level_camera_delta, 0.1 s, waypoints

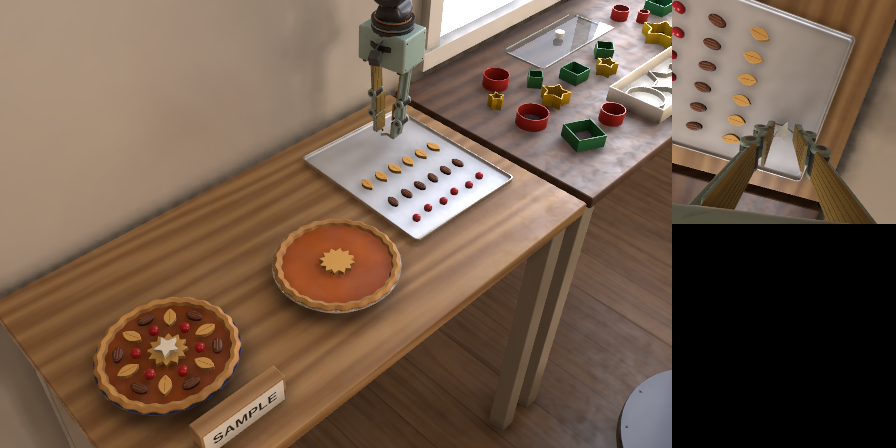R 112 949 1390, 0 100 0, -78 0 63, 35. Camera 998, 0 67 74, 100 1 0

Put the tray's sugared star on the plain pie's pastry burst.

R494467478500500500499
